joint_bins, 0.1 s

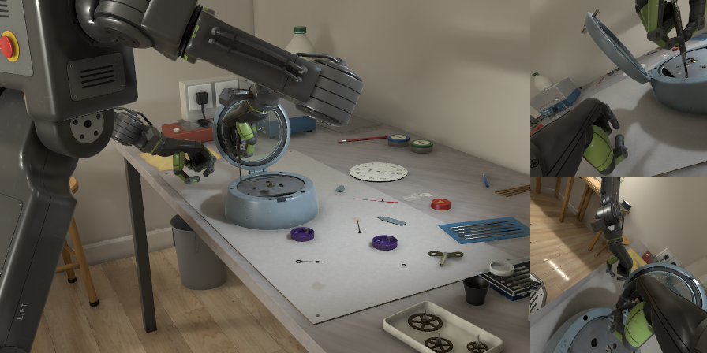R joints 52 45 -73 107 76 -49 -23, 411 -75 119, 2 5 -100, 24 97 6, 0, tips 17 35 106, 19 53 108, 6 45 62, -10 43 56, -22 42 51. L joints 44 43 -92 103 -17 -37 98, 449 78 26, 22 -29 -93, -91 29 -31, 3, tips 17 -34 107, 18 -60 107, 6 -43 74, -10 -40 66, -21 -39 59. Torso joints 471. Base. Camera -620 -997 554, 73 60 -33, 62 -78 -4

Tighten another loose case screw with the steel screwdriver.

107 122 147 140 86 112 173 1 128 128 128 128 128 128 128 128 128 128 128 128 128 128 128 128 128 128 128 128 128 128 8 128 128 128 128 128 128 128 128 128 128 128 128 128 128 128 128 128 128 128
